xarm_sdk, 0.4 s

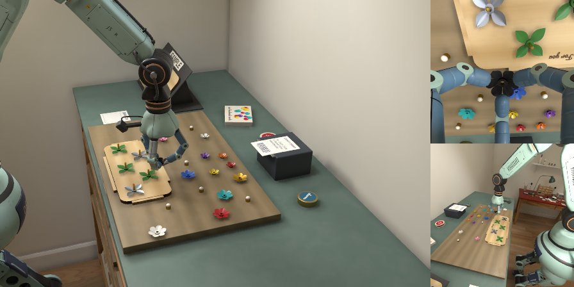R 414 -141 94, 1 0 -100, 56 83 0, 29, tips 0 -23 133, 20 11 133, -19 11 133. Base. Camera 172 -1209 761, 30 82 -49, 94 -33 1
arm.set_servo_cartesian([414.2, -141.0, 93.8, 179.9, 0.3, 145.7])
arm.set_gripper_position(173)
arm.move_thumb(0.0, -23.0, 132.7)
arm.move_index(19.6, 11.0, 132.6)
arm.move_middle(-19.0, 10.8, 132.7)
base.move(0.0, 0.0, 0.0)

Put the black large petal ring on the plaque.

arm.set_servo_cartesian([389.1, -97.9, 86.8, 179.5, -0.3, 149.2])
arm.set_gripper_position(84)
arm.move_thumb(0.0, -20.3, 130.9)
arm.move_index(15.0, 8.6, 130.3)
arm.move_middle(-14.1, 8.1, 130.2)
base.move(0.1, 0.0, 0.0)
